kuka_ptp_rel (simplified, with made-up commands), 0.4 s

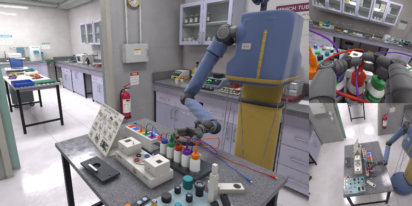R joints 17 27 -66 99 67 -25 99, 797 -134 175, 99 -13 -6, -12 -98 15, 1, tips 0 -9 159, 15 12 158, -15 17 160. Torso joints 919. Base. Camera 1669 499 690, -71 -65 -27, -68 74 -1

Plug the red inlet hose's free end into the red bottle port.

PTP_REL {A1 -0.25, A2 -0.01, A3 -0.03, A4 0.07, A5 0.14, A6 0.21, A7 -0.08}
GRIP(0.0)
SET_thumb({thumb_x 0.0, thumb_y 3.9, thumb_z -2.6})
SET_index({index_x 0.0, index_y -2.6, index_z -1.8})
SET_middle({middle_x 0.0, middle_y -3.9, middle_z -1.6})
